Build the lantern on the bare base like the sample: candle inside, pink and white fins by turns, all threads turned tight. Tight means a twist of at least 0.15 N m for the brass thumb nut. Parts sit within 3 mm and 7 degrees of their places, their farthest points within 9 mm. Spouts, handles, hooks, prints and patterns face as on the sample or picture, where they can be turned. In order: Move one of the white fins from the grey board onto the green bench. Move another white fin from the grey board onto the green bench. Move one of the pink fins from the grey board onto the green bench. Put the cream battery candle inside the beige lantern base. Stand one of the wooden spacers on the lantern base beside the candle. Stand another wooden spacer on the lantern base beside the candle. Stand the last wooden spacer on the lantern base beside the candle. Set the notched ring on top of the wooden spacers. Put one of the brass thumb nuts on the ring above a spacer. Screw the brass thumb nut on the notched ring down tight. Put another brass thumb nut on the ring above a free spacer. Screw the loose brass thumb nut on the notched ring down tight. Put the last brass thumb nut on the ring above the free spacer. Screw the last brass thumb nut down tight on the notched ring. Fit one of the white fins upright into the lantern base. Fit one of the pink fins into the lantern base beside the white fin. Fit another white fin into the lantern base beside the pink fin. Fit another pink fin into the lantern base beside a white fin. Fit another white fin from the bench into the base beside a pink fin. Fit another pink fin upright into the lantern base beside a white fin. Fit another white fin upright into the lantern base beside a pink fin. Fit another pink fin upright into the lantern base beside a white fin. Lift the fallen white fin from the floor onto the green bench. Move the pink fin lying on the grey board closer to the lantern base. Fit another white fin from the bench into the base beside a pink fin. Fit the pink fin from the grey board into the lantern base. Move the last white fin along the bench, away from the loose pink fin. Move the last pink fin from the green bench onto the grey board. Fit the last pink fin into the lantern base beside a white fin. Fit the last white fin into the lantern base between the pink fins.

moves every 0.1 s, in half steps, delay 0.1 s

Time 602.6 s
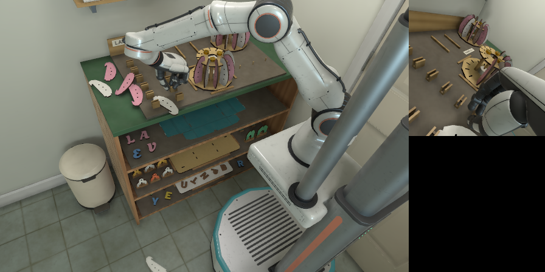C549 R478691482500600506582496557008t522552676i534581678m509581678r486557593l470555585e545586428

R554518467494566492500
R544514475493552494500
R531510484495536495500
R517506492497518497500
hold
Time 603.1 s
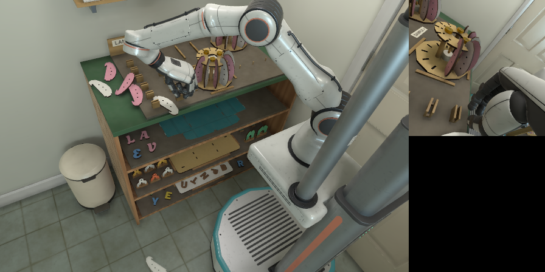C549 R488694476506600502598494520008t522552676i534581678m509581678r486557593l470555585e542591433

R504498499
R504498499
hold
R502506501
R502512501
R504522501
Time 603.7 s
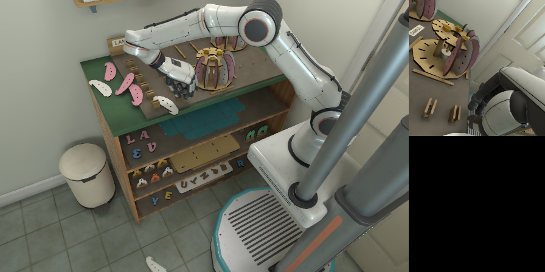C549 R488695476507600501598493520008t522552676i534581678m509581678r486557593l470555585e541592433

R504528499502500499500
R504524499
R502516499
R502506501
hold
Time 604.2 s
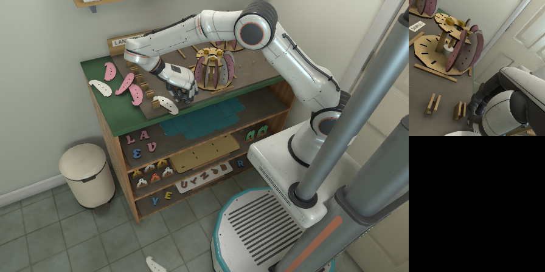C549 R488701477508600502598492520008t522552676i534581678m509581678r486557593l470555585e540594433

hold
hold
R504500499
R502504499
R502506499
R502506501
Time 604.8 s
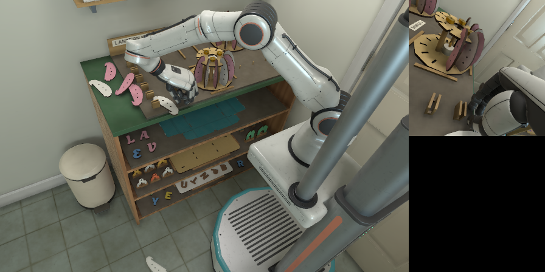C549 R488702477507600502598492520008t522552676i534581678m509581678r486557593l470555585e539594434

R502508501
R502508501
R502506499
R504498499
Rt499498501
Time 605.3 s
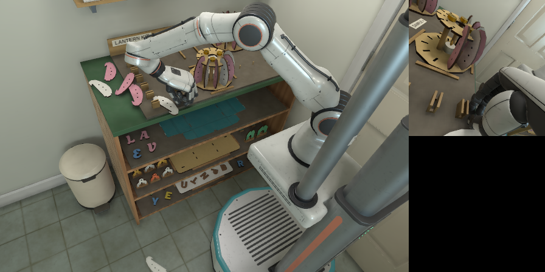C549 R488704477507600502598493520007t522553676i534581678m509581678r486557593l470555585e539595434

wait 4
R502498499
R502496499
hold
hold
hold
R501498498
R499498496
R495498495
